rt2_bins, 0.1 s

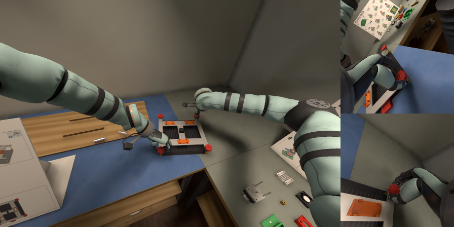R 627 -287 46, 0 1 -100, 85 -52 -1, 24, tips 12 21 104, 20 57 105, 5 58 105. L 447 -53 48, 1 0 -100, 19 98 0, 24, tips 13 -20 104, 20 -57 105, 5 -58 105. Base. Head -12 30. Camera 191 -21 482, 72 -18 -67, -20 -98 4

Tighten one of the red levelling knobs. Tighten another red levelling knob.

0 128 129 128 127 128 90 227 128 128 128 128 128 128 128 128 128 128 128 128 127 128 90 227 128 128 128 128 128 128 128 129 128 128 128 128 128 128
